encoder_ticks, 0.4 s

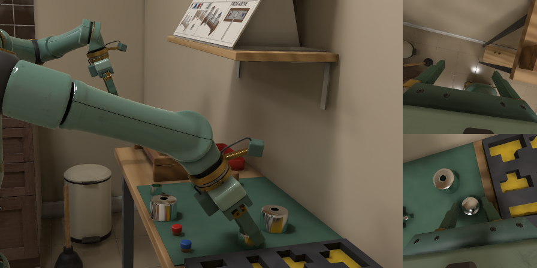R joints 113 73 -119 83 -102 42 1, 609 -524 28, 57 1 -82, 1 -100 -1, 53. L joints 72 68 -48 129 112 -117 -87, 473 308 120, 34 0 -94, 0 -100 0, 110. Torso joints 230. Base. Camera 298 -1183 385, 30 92 -25, 95 -30 4
3330,2883,695,2990,885,2529,2055,53,2868,2825,1503,3518,3326,715,1054,110,230,0,0,2048

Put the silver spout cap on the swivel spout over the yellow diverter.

3320,2882,695,2987,888,2518,2058,53,2868,2825,1503,3518,3326,715,1054,110,230,0,0,2048
